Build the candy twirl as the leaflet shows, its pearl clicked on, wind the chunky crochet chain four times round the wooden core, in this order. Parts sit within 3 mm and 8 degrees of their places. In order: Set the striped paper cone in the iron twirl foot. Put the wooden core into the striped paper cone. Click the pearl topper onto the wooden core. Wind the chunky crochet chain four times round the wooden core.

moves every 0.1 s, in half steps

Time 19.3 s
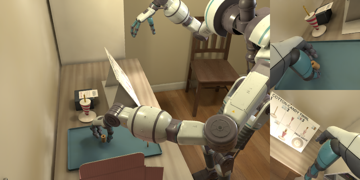C535 R513666651499600500404499471119t521486652i530630654m506630655e623679690 L459739483500600500580500440043t521474653i533411655m509411654e578668414

Lt500496500i500505500m500505500
Lt500497500i500505500m500505500
Lt500497500i500505500m500505500
Lt500497500i500505500m500505500
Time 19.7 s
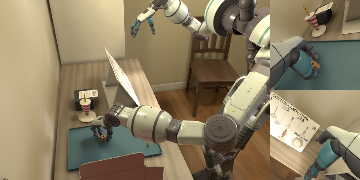C535 R513666651499600500404499471119t521486652i530630654m506630655e623679690 L459739483500600500580500440032t522470653i533418655m509417654e578668414

Lt500496500i500505500m500505500
Lt500496500i500505500m500505500
Lt500496500i500505500m500505500
Lt500496500i500505500m500505500
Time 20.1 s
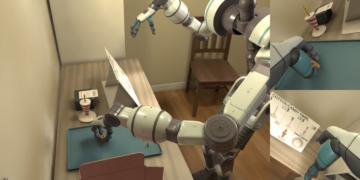C535 R513666651499600500404499471119t521486652i530630654m506630655e623679690 L459739483500600500580500440022t522466653i534424655m509423654e578668414

Lt500496500i500505500m500505500
Lt499500500i500505500m501500500
Li500505500
Li500505500
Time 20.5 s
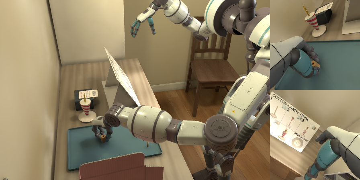C535 R513666651499600500404499471119t521486652i530630654m506630655e623679690 L459739483500600500580501440017t521465653i534430655m509425655e578668414

Li500506500
Lt501496499i500501499m499502499
Lt501492499i499501499m499504499
hold
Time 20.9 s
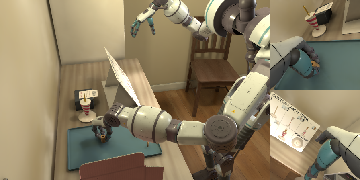C535 R513666651499600500404499471119t521486652i530630654m506630655e623679690 L459739483500600500580500440014t522463653i534433654m509425654e578668414

Lt500494499i499502499
hold
Lm500504498
hold
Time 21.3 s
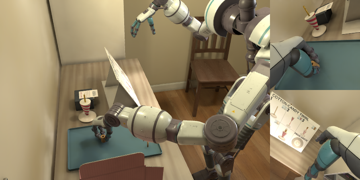C535 R513666651499600500404499471119t521486652i530630654m506630655e623679690 L459739483500600500580500440013t522462653i533433654m509425655e578668414

L500496500
L500474500t500494498e494482492
L495448504
L487424519500502500500
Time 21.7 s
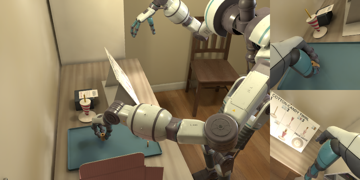C535 R513666651499600500404499471119t521486652i530630654m506630655e623679690 L458733483499600500580501440013t522462653i533433654m509425654e578665413

L478420540499504498500t499493498
L462420563500506500500m500504498
L453428577500506500500
L449436582499506498500e435466557
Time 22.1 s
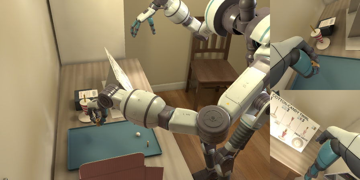C535 R513666651499600500404499471119t521486652i530630654m506630655e623679690 L452718494500600500578501437013t521462653i533433654m509425654e568659419

L450434581499506498500e434462559
L450432581500506500500e439462564
L452434580e443464569
L450436581501504502500e446462572
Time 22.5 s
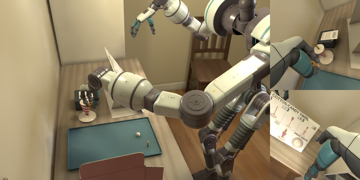C535 R513665651499600500404499471119t521486652i530630654m506630655e623679690 L441704511500600500575500434013t521462653i533433654m509425654e555651432

L453448577500506500500m500506498e449466573
L460458568500506500500e457472567
L466464557t500493498
L473468543499502503500
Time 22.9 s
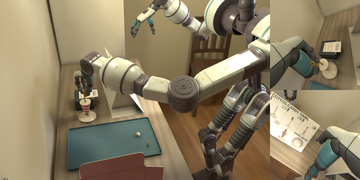C535 R513666651499600500404499471119t521486652i530630654m506630655e623679690 L433694526501600500573499432013t521462653i533433654m510425654e546645447

L480478533499502503500
L489488520
hold
L500500500
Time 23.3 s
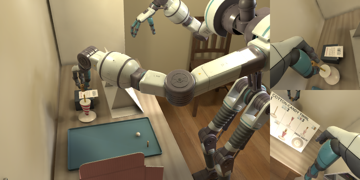C535 R513666651499600500404499471119t521486652i530630654m506630655e623679690 L430691530500600500573500431013t521462652i533433654m510425654e543643452

hold
hold
L501508502
L502516504
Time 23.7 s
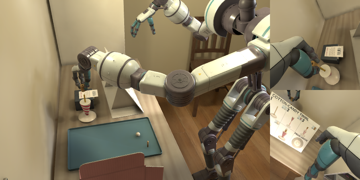C535 R513666651499600500404499471119t521486652i530630654m506630655e623679690 L430691530500600500573500431013t521462652i533433654m510425654e544643452

L502520505
L502518504
L501516502
L500514500
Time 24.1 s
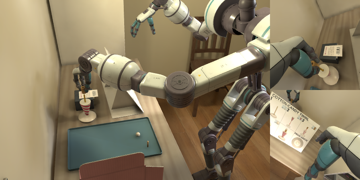C535 R513666651499600500404499471119t521486652i530630654m506630655e623679690 L430696531500600500573500431013t521462652i533433654m510425654e544645453

L500514500
L500514500
L500516500
L500514500
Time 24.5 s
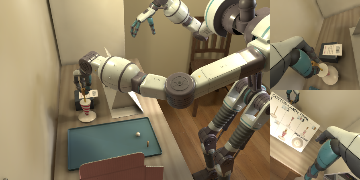C535 R513666651499600500404499471119t521486652i530630654m506630655e623679690 L430698531500600500573500431013t521462652i533433654m510425654e544647453

L500516500
L500514500
L500510500t500495499i501500500m499505498
hold
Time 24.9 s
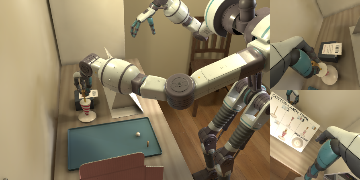C535 R513666651499600500404499471119t521486652i530630654m506630655e623679690 L430701531500600500573500431013t521462652i533433654m509425654e545648454

hold
L500516500
L500532500t500497500i499500500m500503499e502508504
L500540500
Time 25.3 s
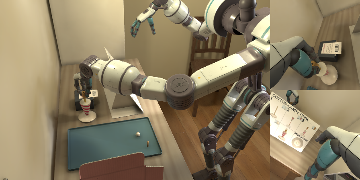C535 R513666651499600500404499471119t521486652i530630654m506630655e623679690 L430705531500600500572500431013t521463653i534433654m509425654e545649454

L499530498
L502526499t500496499m500504498
L502520499t500497499m500503499
L500510500t500499500m500501500
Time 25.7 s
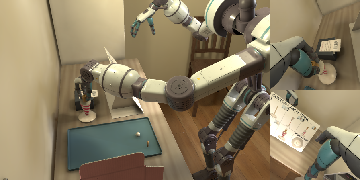C535 R513666651499600500404499471119t521486652i530630654m506630655e623679690 L430710531500600500573500431014t521463653i533433654m509425654e545652455

Lt500501500m500499500
Li500499500
Lt500501500i500498500m500499500
Lt500501500i500498500m500499500
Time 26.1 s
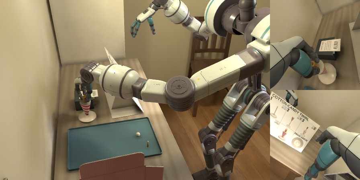C535 R513666651499600500404499471119t521486652i530630654m506630655e623679690 L430710531500600500573500431016t521464653i533432654m509424655e545652455

Lt500503500i500496500m500497500
Lt500506500i500491500m500493500
Lt501506500i500486501m500493500
Lt501503500
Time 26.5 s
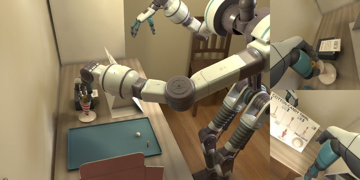C535 R513666651499600500404499471119t521486652i530630654m506630655e623679690 L430710531500600500573500431029t521469653i533423654m509417655e545652455

Lt501500500i501493500
Lt500498500
hold
hold
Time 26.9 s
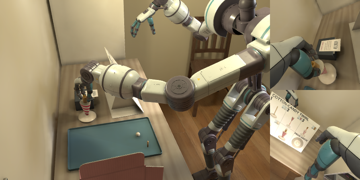C535 R513666651499600500404499471119t521486652i530630654m506630655e623679690 L430710531500600500573500431033t521469653i534416654m509416655e545652455

L500470500
L502438499
L507412490
L520416476t500502500i500498500m500498500e503462457
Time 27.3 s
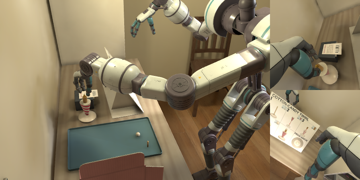C535 R513666651499600500404499471119t521486652i530630654m506630655e623679690 L431697530499600500573500431033t521469653i534416654m509416655e545648452

L537442451501494497500t500505500i500495500m500495500e522476425
L554480428501486497500t500507500i500494500m500494500
L564518417501484497500t500505500m500495500
L564528417500484500500
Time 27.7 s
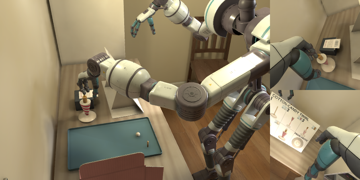C535 R513666651499600500404499471119t521486652i530630654m506630655e623680690 L442694515500600500578500438045t521475653i534410654m509409655e552646434

L566538423500486500500
L572542429501486497500e567524418
L577542438501486497500e569520424
L580544443499486498500e572522429
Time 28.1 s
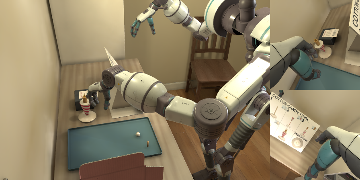C535 R513666651499600500404499471119t521486652i530630654m506630655e623679690 L457702501500600500585500447046t521475653i534409654m509409655e566652417

L586548453499486498500e573526437
L590548461500486500500e575526441
L592546470500486500500
L595548478501486497500
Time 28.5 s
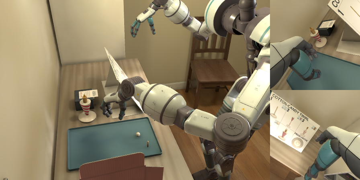C535 R513666651499600500404499471119t521486652i530630654m506630655e623679690 L476713493499600500590501456046t521475653i534409654m509408655e582657404

L596546484501486497500
L593544488499488498500
L588542492499488498500
L577538492499488498500e553516477
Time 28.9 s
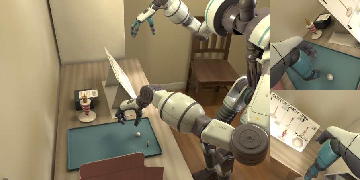C535 R513666651499600500404499471119t521486652i530630654m506630655e623679690 L495721491500600500594500465046t521475653i534409654m509408655e597664397

L565532493499490498500
L550524495500494500500
L530514498
hold
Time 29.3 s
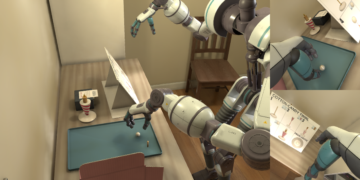C535 R513666651499600500404499471119t521486652i530630654m506630655e623679690 L504725490499600500595501468046t521475653i534409654m509408655e605666394

L498500501499500498500
hold
hold
L498528505
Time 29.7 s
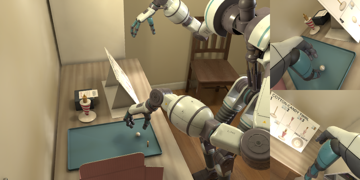C535 R513666651499600500404499471119t521486652i530630654m506630655e623679690 L504726490500600500595500468046t521475653i534409654m509408655e605666394

L496554511
L498564510
L497552503
L500542500
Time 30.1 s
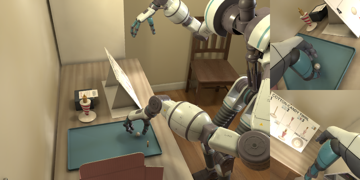C535 R513666651499600500404499471119t521486652i530630654m506630655e623679690 L503738492501600500595499468046t521475653i534409654m509408655e605672397

L500532500e502508504
L500516500
hold
hold
Lt500497500i500501500m500502500
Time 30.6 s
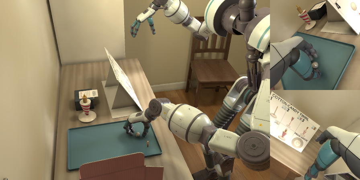C535 R513666651499600500404499471119t521486652i530630654m506630655e623679690 L503741492500600500595500468046t521475653i534409654m509409655e605673398

Lt500493500i500504500m500506500
hold
Lt500495500i500504500m500506500
Lt500496500i500504500m500506500
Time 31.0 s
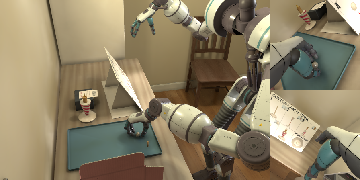C535 R513666651499600500404499471119t521486652i530630654m506630655e623679690 L503741492500600500595500468033t521468653i534414654m509416655e605673398

Lt500496500i500504500m500506500
Lt500496500i500504500m500506500
Lt500496500i500504500m500506500
Lt500496500i500504501m500506500
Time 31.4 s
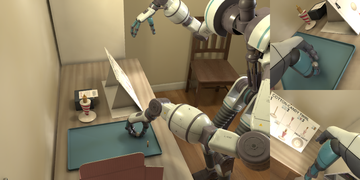C535 R513666651499600500404499471119t521486652i530630654m506630655e623679690 L503741492500600500595500468022t522464653i534419654m509423655e605673398

Lt500495500i500504501m500506500
Lt499500500i500505500m500500499
Li500507499
Lt500500499i500507499
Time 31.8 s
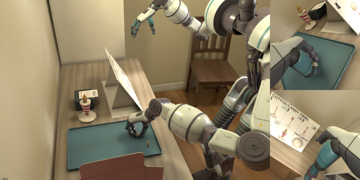C535 R513666651499600500404499471119t521486652i530630654m506630655e623679690 L503741492500600500595500468019t521464654i534426655m509423655e605673398

Li500506500
Li500505500
Li499503500
Lt500494499i499501499m500502499
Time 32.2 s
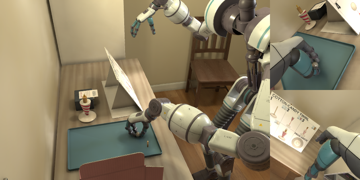C535 R513666651499600500404499471119t521486652i530630654m506630655e623679690 L503741492500600500595500468018t521465653i534430655m509423654e605673398

Lt501490498i499502499m500504499
Lt501492498i499502499m500503499
Li499503499
Lt500493498i499504498m499504498
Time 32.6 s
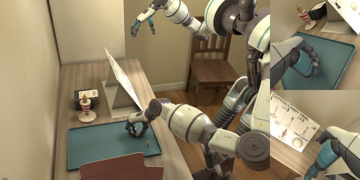C535 R513666651499600500404499471119t521486652i530630654m506630655e623679690 L503741492500600500595500468016t522462653i533429655m509424654e605673398

hold
hold
L498476501m500503499
L494450501
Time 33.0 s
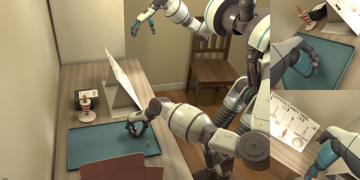C535 R513666651499600500404499471119t521486652i530630654m506630655e623679690 L503738492500600500595500468015t521462653i533429654m509424654e605672398

L474430501500502500500
L455428502500506500500
L428434505500510500500e441462511
L410448509500514500500e429462522
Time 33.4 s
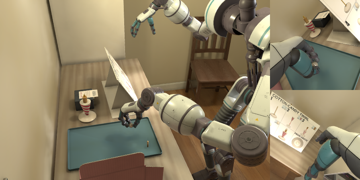C535 R513666651499600500404499471119t521486652i530630654m506630655e623679690 L492724492500600500593500463015t521462653i533429654m509424654e597666398

L399458509500514500500e426466530
L398458512500514500500t501492498m500504499
L402458515500514500500t501490498i499504499
L403456523501514502500t501489498i499505499m500505498
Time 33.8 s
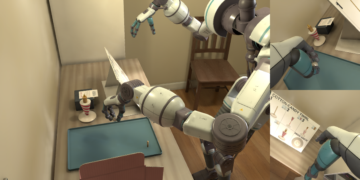C535 R513666651499600500404499471119t521486652i530630654m506630655e623679690 L471715495501600500589499454015t521462653i533429654m509424654e582659405

L407458532501514502500
L411458541501514502500i499506498m500506497
L413456551501514502500m499506498
L418458558500514500500e427468572
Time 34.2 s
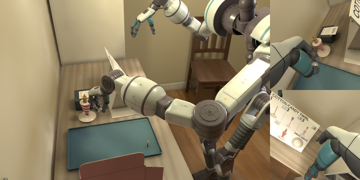C535 R513666651499600500404499471119t521486652i530630654m506630655e623679690 L453707505501600501583500445015t521462653i533430654m509424654e566655418

L426458565500514500500e431466576
L430458570499514503500e436470578
L437460571499514503500e441474580
L445466568499512503500e448476580
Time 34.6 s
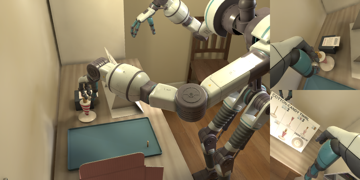C535 R513666651499600500404499471119t521486652i530630654m506630655e623679690 L439699519501600500577499436014t521462653i533430654m508424654e552648435

L451468559501510502500e459476571
L460474548501508502500
L469482538501506502500
L474484531501506502500
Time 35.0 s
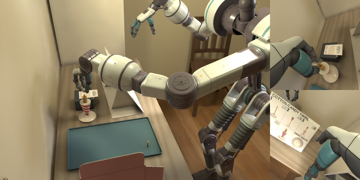C535 R513666651499600500404499471119t521486652i530630654m506630655e623679690 L431693529500600501573500432014t521462653i533430654m508424654e545644449

L486490517t500491498i500504499m500505498
Lt500493498i500503499m500504498
hold
hold
